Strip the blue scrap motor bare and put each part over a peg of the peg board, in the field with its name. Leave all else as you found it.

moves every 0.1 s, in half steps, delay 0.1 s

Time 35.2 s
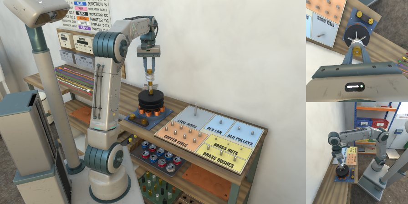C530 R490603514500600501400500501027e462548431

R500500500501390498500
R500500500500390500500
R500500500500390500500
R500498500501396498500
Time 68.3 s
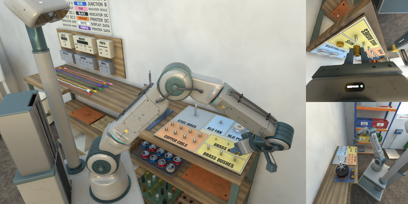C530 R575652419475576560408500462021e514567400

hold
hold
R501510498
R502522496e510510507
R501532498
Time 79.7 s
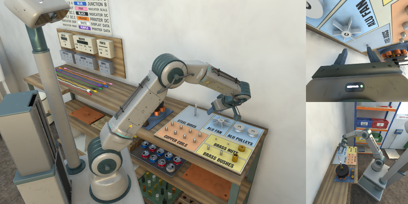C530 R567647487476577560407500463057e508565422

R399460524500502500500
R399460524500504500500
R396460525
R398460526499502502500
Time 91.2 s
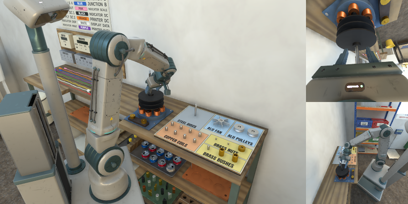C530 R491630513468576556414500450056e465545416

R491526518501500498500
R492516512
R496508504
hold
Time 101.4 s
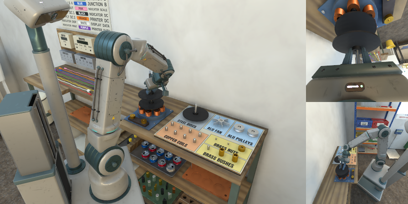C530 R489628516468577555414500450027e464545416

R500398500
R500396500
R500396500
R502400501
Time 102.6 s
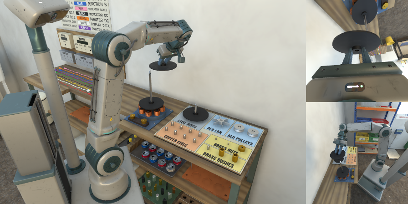C530 R509593512467577555414500449027e468545416

R588562479
R582566483
R580572482
R576576482
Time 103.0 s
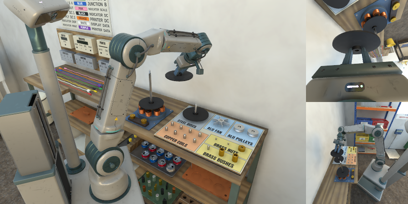C530 R528606508467577555414500449027e479549422

R571580484
R566580484
R554576486
R536570491
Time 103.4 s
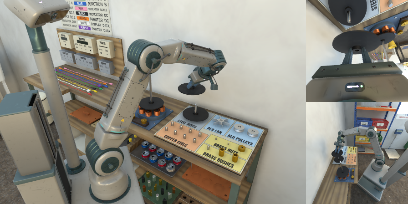C530 R544624505467577555414500449027e492556426

R518552495
R505534498
R501514498
hold
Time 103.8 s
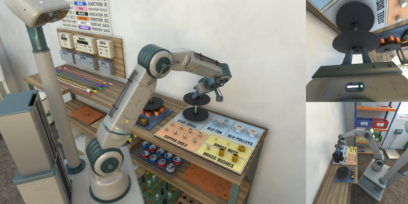C530 R549636504468577555414500450027e498560428

hold
hold
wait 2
R499494497
hold
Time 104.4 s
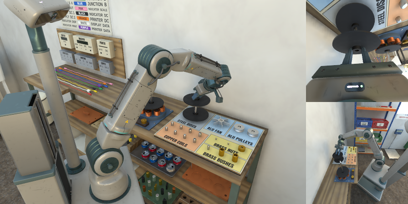C530 R549637504468577555414500450027e499561428

hold
hold
R498506499
R499518497
R499528497
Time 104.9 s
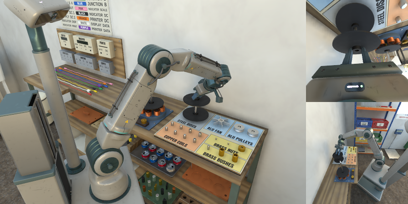C530 R549637503468577555414500450027e498560428

R499534497
R498546499
R500554500
R501544498
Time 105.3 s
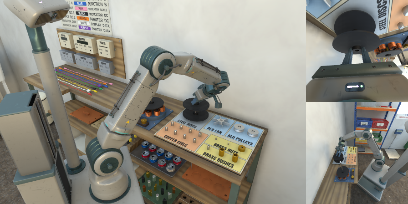C530 R549645503468577555414500450027e501562429

R498530499500500500516e506508510
R498512499
hold
hold
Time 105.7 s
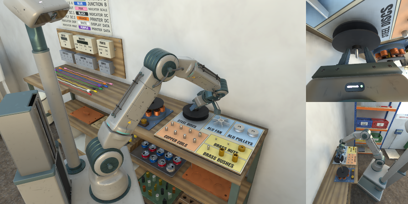C530 R549653503468577555414500450043e503564430

hold
hold
R500490500
R500474500
R500450500
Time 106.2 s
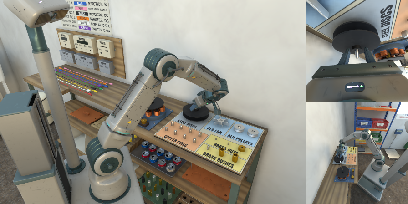C530 R549652503468577555414500450043e503564430

R497434501500500500512
R479438501
R456452503
R428470505
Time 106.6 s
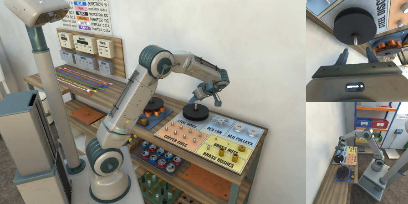C530 R547640503468577555414500450055e498560428

R409484504
R397490505
R397492505
R397492505
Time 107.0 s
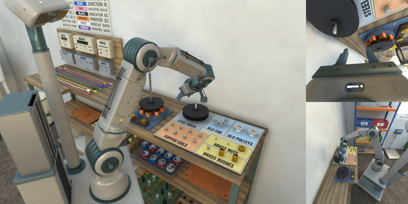C530 R529636504468577556414500450055e486552424

R397492505
R396494507
R402500509
R418512517
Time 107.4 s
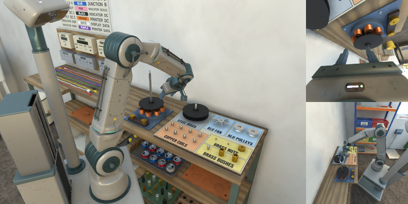C530 R507635506468577556414500450055e472547418

R438524523
R463528522
R480522517
R494512508
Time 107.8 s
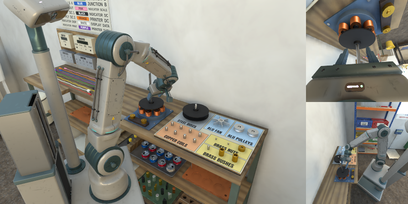C530 R493639510468577555414500450055e468546418

hold
hold
R500498500
R499500502
R497506505
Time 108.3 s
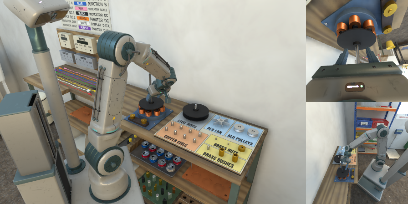C530 R492640511468577555414500450055e469546419

R496512509
R490522515
R486530520501500498500
R488526519
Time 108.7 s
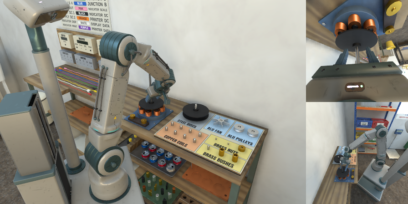C530 R490644514468577555414500450055e471547421

R494516513
R497508505
hold
hold
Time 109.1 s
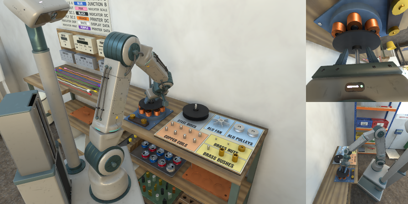C530 R489647516468577556414501450055e473548424

R500498500500500500460
hold
hold
hold
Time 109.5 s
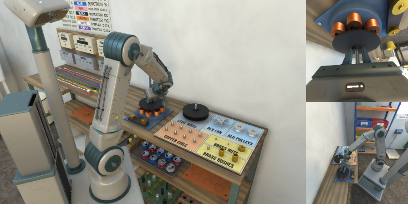C530 R489647516468577556414501450027e472548424

R500498500
R500488500
R500472500
R500444500
R499418497502500501500
